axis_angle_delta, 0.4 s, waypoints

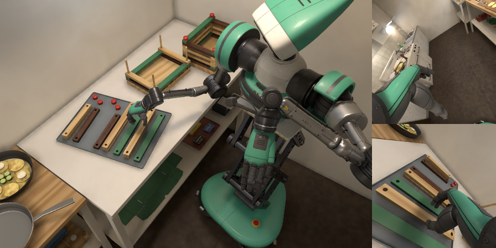R 386 -442 81, -1 0 -100, 48 -88 -1, 40, tips 15 19 125, 23 75 126, 7 74 125, -10 41 66, -21 39 60. L 410 198 450, 0 1 -100, -87 -50 0, 96, tips 15 12 123, 21 -106 124, 4 -106 125, -13 -107 122, -28 -104 102. Base. Camera 851 445 1244, -41 -48 -77, -74 67 -3

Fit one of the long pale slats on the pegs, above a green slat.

right position: 0.9 0.6 -0.6; rotation: -0.05 -0.23 -0.97 1.6; thumb: 0.0 0.0 0.0; middle: 0.0 0.0 0.0; ring: 0.0 0.0 0.0; little: 0.0 -0.1 -0.1
left position: -0.1 0.0 0.0
base: 0.0 0.0 0.0
